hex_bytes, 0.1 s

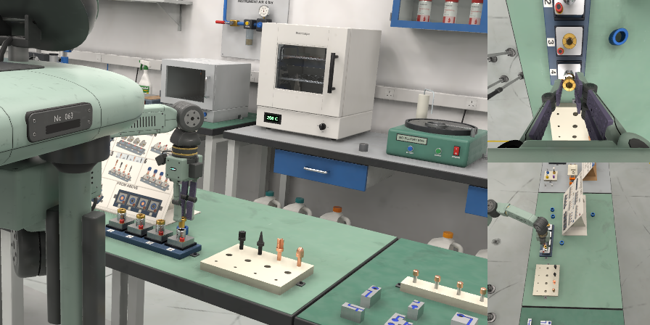R -124 482 1513, 0 100 0, 55 0 84, 21. Base. Camera 584, 1 22 98, 100 -7 0

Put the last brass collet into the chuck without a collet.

801801816800800800E61800800800
